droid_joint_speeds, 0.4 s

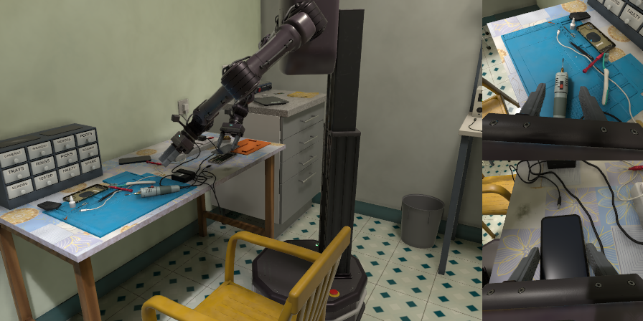R joints 32 70 -94 91 0 17 -138, 371 -266 57, 35 61 -71, 86 -50 0, 73. L joints 54 32 -97 85 -12 -70 -59, 579 155 136, 70 30 -65, 38 -92 -1, 52. Torso joints 822. Base. Camera 273 1504 603, 1 -94 -33, -100 -1 -2

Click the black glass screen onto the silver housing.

[-0.07, -0.17, -0.01, -0.23, 0.08, 0.06, -0.01, 0.39, 0.00, 0.00, 0.00, 0.00, 0.00, 0.00, 0.00, 0.53, 0.000, 0.000, 0.000, 0.000]
